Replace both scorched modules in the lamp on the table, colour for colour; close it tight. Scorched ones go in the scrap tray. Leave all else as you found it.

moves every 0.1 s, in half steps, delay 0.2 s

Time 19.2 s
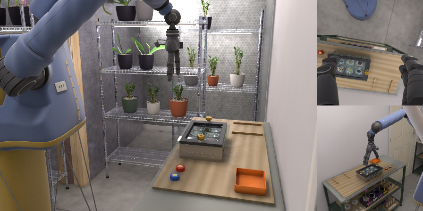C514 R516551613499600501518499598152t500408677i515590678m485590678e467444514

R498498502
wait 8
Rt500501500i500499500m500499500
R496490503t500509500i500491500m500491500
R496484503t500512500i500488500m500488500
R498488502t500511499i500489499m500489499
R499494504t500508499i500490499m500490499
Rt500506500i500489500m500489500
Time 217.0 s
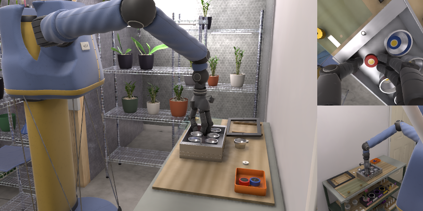C514 R546617591499600500549501413040t500468676i515530678m485530678e482479519

R498482502t500505499i500496499m500496499
R498462502t500512497i500490498m500490498
R498434502t500518495i500486497m500486497
R506416499i500489498
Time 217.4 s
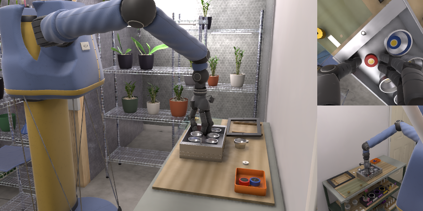C514 R546615591499600500549501413037t500470676i515530677m485529677e482477519

R534420486t500490503i500506502m500507502
R562440474i500510503
R584470465e518488527
R594496460e529502537
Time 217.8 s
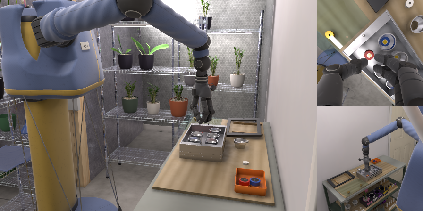C514 R554597587499600500549501413030t500473675i515526677m485526677e480469519

R597512458
R593518459
R590520461
R582524463
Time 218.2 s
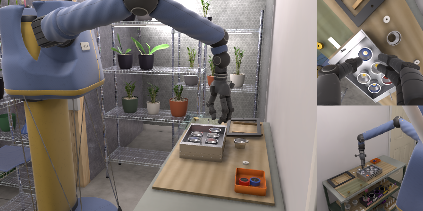C514 R572599579498600501549501413038t500469676i515529678m485529678e487471528

R563524471
R539522483
R517512492
R502502500
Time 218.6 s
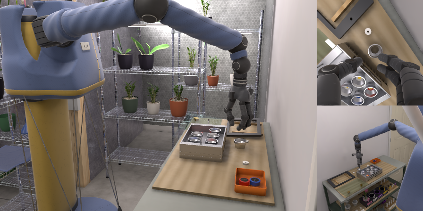C514 R590605571498600501549501413038t500469676i515529678m485529678e494477536

hold
hold
R500514502t500495500i500505500m500505500
R500530502t500491500i500510500m500510500
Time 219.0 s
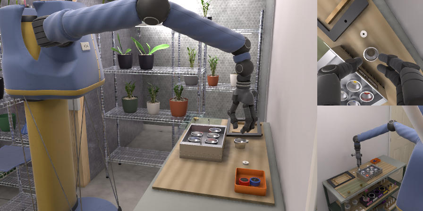C514 R590605571499600500549500413038t500469676i515529678m485529678e494477537

R500542500500500498500
R500546500i500505500m500505500
R498538500
R498528502
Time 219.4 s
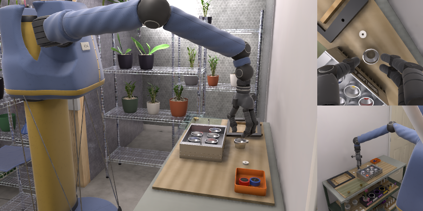C514 R591614570500600500549500413055t500460676i515538678m485539678e495482537

R498520502
R497518503
R498510502
hold
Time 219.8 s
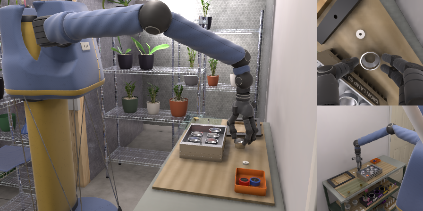C514 R590620570500600500549500413056t500460676i515539678m485539678e496486538

hold
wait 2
Rt500504500i500496500m500496500
Rt500507500i500494500m500494500
Rt500503500i500497500m500498500
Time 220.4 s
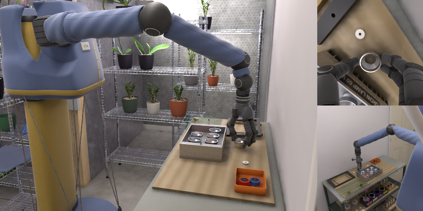C514 R591621570500600500549500413055t500461676i515538678m485538678e496487538

Ri500497500
Rt500502500i500498500m500498500
Rt500506499i500496499m500495499
Rt500509498i500494499m500493499
Rt500509498
R498494502t500509498i500493499m500493499
R497478503
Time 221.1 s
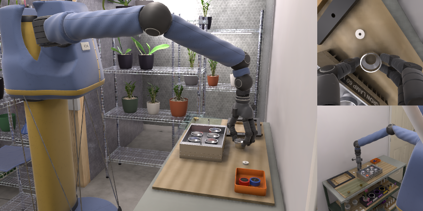C514 R591621570500600500549500413046t500466676i515534678m485534678e496487538

R493456506
R482428510
R469412515
R442422525
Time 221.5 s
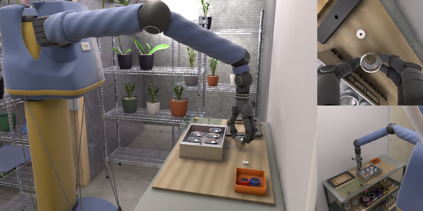C514 R590615571500600500549500413045t500466676i515533678m485534678e494481535

R418446537
R404472546
R396492550
R395498550e474494467
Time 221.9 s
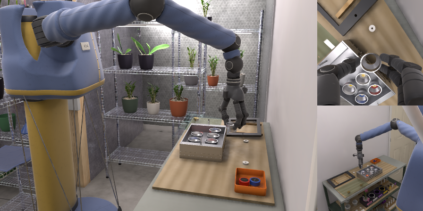C514 R573600578501600500549499413045t500466676i515533678m485534678e486471526

R396502550e477498470
R407516543e485510477
R428530535
R459536519
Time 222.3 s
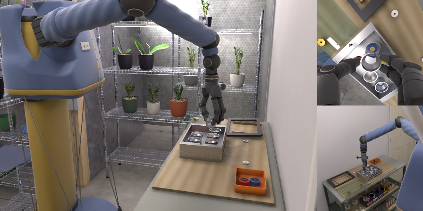C514 R554601587501600500549499413045t500466676i515533678m485534678e480470519

R485534507
R498526502
R498522502
R497522503
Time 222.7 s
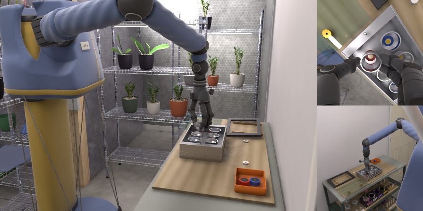C514 R546608591500600500549500413045t500466676i515533678m485534678e481475518

R497520503
R498510502
hold
hold
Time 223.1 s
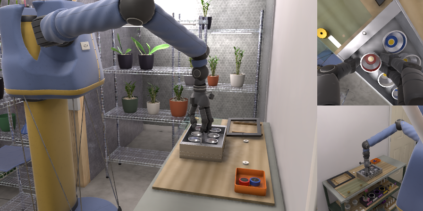C514 R546613591500600500549500413045t500466676i515533678m485534678e481477518

Rt500506499i500495499m500495499
Rt500502500i500498500m500498500
Rt500499500i500501500m500501500
Rt500498500i500502500m500502500
Rt500497500i500504500m500504500
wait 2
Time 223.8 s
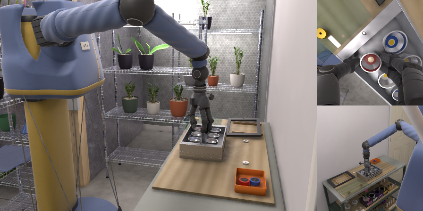C514 R546613591500600500549500413050t500463677i515536678m485536678e481478518

hold
R498494502
R498482502
R498466502
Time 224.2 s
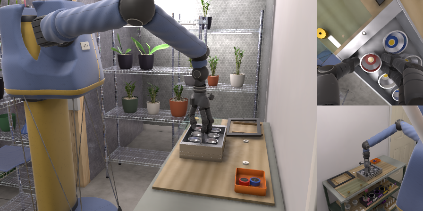C514 R546613591500600500549500413053t500462677i515538678m485538678e481477518

R498458502t500499500
R498458502
R498474502
hold
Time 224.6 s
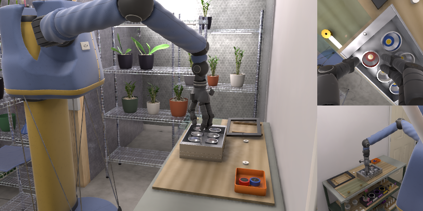C514 R546606591500600500549500413054t500461677i515538678m485538678e480473518

hold
R497476505499512496500t500504500i500495500m500496500
R494458512498526490500t500511500i500489500m500488500
R487458534496540484500t500503500i500497500m500497500e496484501
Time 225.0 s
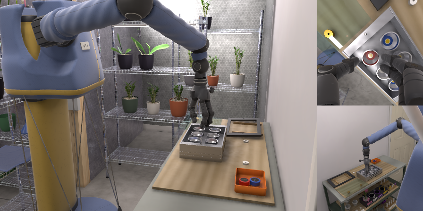C514 R546603591501600500546500411053t500462677i515537678m485538678e479472517

R479470554498552482500t500502500i500497500m500498500e507492511
R478484564501558479500t500501500m500499500e514506515
R478496564503558479500t500505499i500495499m500495499
R477506563505560478500t500503500i500496500m500497500
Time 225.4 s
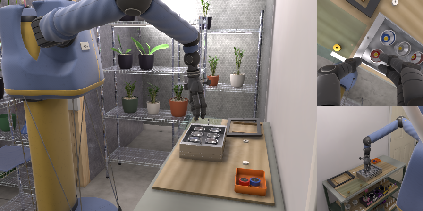C514 R543597602515599496505495400040t500468677i515530678m485531678e480469519

R479508560507560476500i500498500
R479508560509558475500t500504499i500496499m500497499
R480508558513556477500t500501500i500499500m500499500
R478510558515556474500t500504499i500497499m500497499e535494554
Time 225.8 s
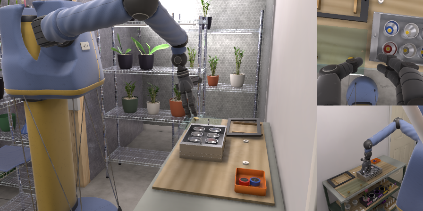C514 R539599615529595492461504408032t500472676i515526678m485528677e486473526

R480510558515556474500t500500501i500500501m500500501e541472573
R480510558517556474500t500503500i500497500m500497500e544492576
R480512558521556473500t500498501i500501501m500500501e543516572
R480512556522552472500i500502500
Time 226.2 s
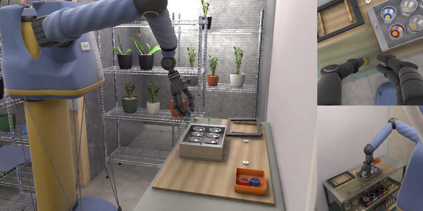C514 R535601625541590488432522430030t500474676i515525678m485527678e495471541

R479512554523550474500i500502500
R480512556523548474500
R480512556523544474500
R481512553523540474500e534518605
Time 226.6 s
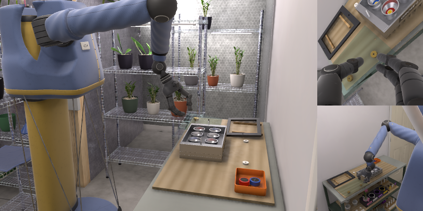C514 R532604637553583485418546466032t500472677i515526678m485527678e505476560

R485510551521536477500e528496617
R486510546522534479500e521476629
R487520550522532479500e517478640
R489536552522530481500e510498645
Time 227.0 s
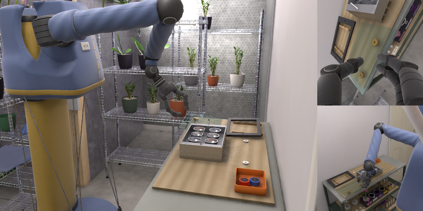C514 R529607647563576483423563498032t500472677i515526678m485527678e511475586

R497544542519524483500e504504626
R506544519508512492500e499500578
R509534504e498498537
R504514499e500498508
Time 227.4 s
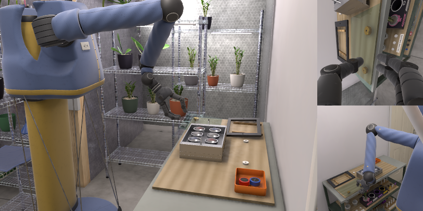C514 R528616655568571481432571519032t500472677i515526678m485527678e512474614

hold
hold
hold
R508506498
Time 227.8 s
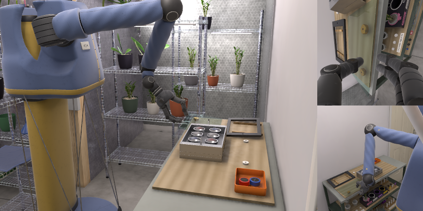C514 R529618655568571481432571519032t500472677i515526678m485527678e512474616

R520514496
R523514495
R521508493
R521502493
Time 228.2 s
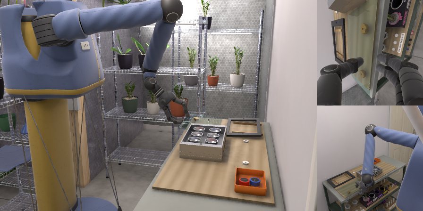C514 R533621654568571481432571519032t500472677i515526678m485527678e512476613

R521498495
R520494496
R518492496
R510494500502500500500
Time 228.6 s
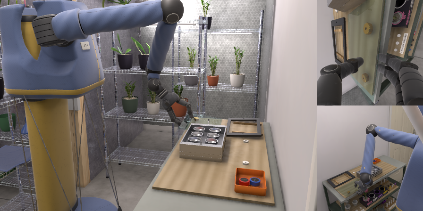C514 R538621653568571481432571519032t500472677i515526678m485527678e513476608

hold
hold
hold
R497496503t500505500i500496500m500495500
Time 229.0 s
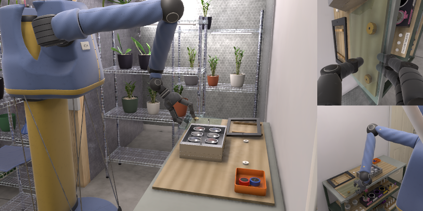C514 R539620652568571481432570519032t500472677i515526678m485527678e512475606

R495496503t500513500i500488500m500487500
R495496503i500488500
R495494503t500502498i500498498m500498498
R495492503t500504496i500497497m500497497
Rt500510493i500493495m500492495
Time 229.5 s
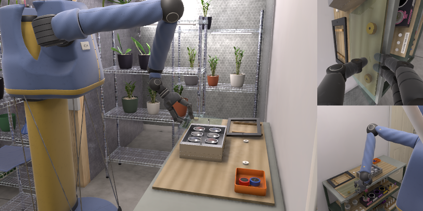C514 R539620652568571481432571519012t500483676i515518678m485517678e512475607

Rt500513493i500490495m500490495
Rt500512495i500488496m500488496
Rt500509497
R496496501
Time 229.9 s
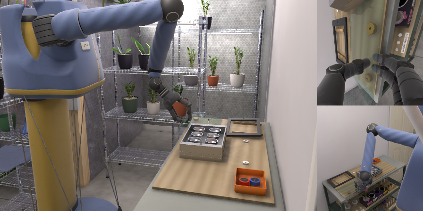C514 R538620653568571481432571519001t500490671i515514675m485513675e512474607

Rt500510497i500490497m500489497
Rt500511496m500489496
R498498502i500489496
Rt500512495i500488496m500487495
R498496502
R500486502i500487495e497488497
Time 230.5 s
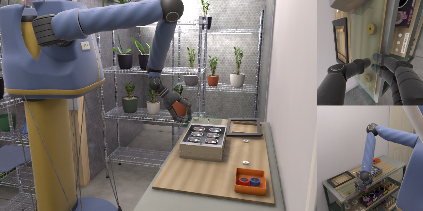C514 R538619653568571481432571519000t500490673i515513676m485513676e512474607

R504474501
R508462498
R514452497
R521442495t500513494m500487495
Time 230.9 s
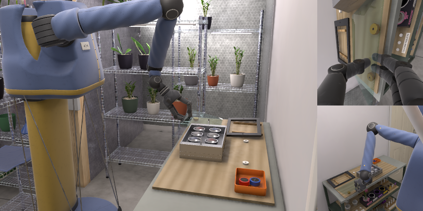C514 R539615652568571481432571519000t500490673i515512676m485512676e511470606

R527436494
R533434493e484450456
R537434490t500515493i500489496e482448455
R539436491e482454455
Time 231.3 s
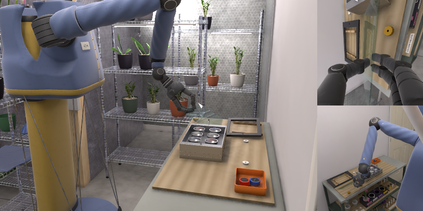C514 R547600650568571481432571519000t500489674i515511676m485510676e508459598

R537440492
R529440493
R520438496t500517491m500489496
R524442497
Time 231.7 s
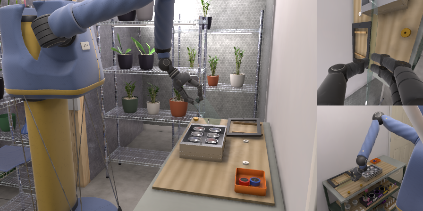C514 R554589648568571481431570519000t500488675i515510676m485510676e504449589

R533448493
R539452491e484476475
R541454489
R539454489
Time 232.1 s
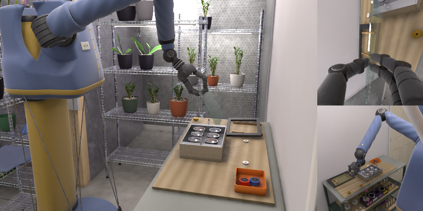C514 R561578646568571481431570519000t500488675i515510676m485510676e500441583

R537454483t500518490i500491497m500490496
R524460460
R504472436500500498500e475488434
R488484419e470490421
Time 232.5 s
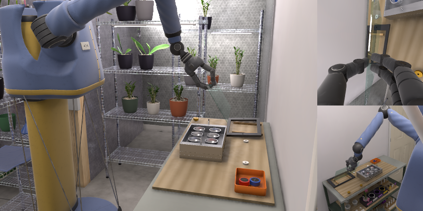C514 R569569640568571481431570519000t500489675i515511676m485510676e496437574

R476492411e468496413
R471498410e465502409
R471498408e460504406
R471496408e454506404
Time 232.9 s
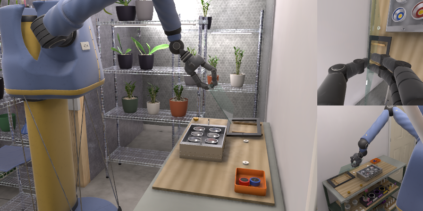C514 R565567621568571482432571519000t500489675i515511676m485510676e489435556

R472496410e450508405
R472496410e446512406
R472496410e441514403
R472496410t500519490m500491497e435518402
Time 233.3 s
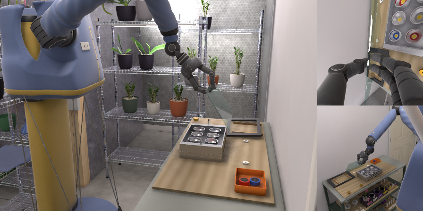C514 R559567598568571481432571519000t500489675i515511676m485510676e477435535

R472498410e429520401
R472500412e426524406
R472502420e429532413
R476516446e450554425
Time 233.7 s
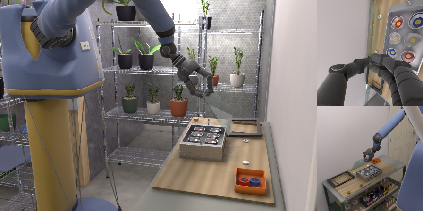C514 R554568580568571482432571519000t500489675i515511676m485511676e462438515

R480534474e474576438
R484538493e492582455
R484534504e498580466
R481530508e497574470
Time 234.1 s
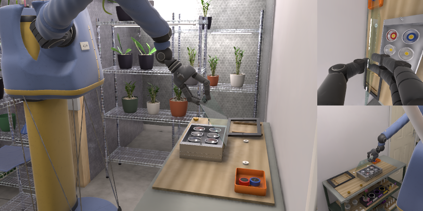C514 R549575571568571481432570519000t500489675i515511676m485511676e456451502

R476528510e496572472
R470526511e498552482
R464528512
R464530512
